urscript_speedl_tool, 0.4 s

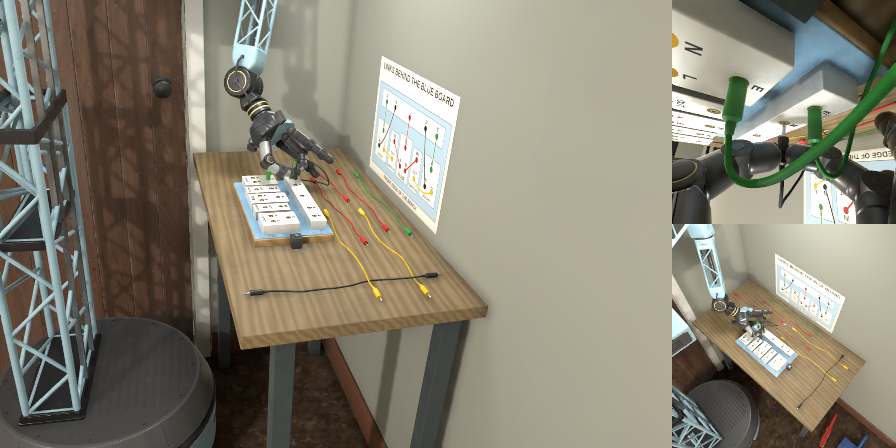R -63 540 1366, 55 67 -50, 67 1 75, 3, tips 0 -15 158, 30 94 176, 0 11 161, -30 108 170. Camera 616, 4 44 90, 100 -8 0

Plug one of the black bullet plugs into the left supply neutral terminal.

speedl(in_tool([0.015, 0.001, 0.014, 0.00, 0.00, 0.00]), a=5)
rq_move(255)
set_thumb([0.000, 0.000, 0.000])
set_index([0.000, 0.000, 0.000])
set_middle([0.000, 0.000, 0.000])
set_ring([0.000, 0.000, 0.000])
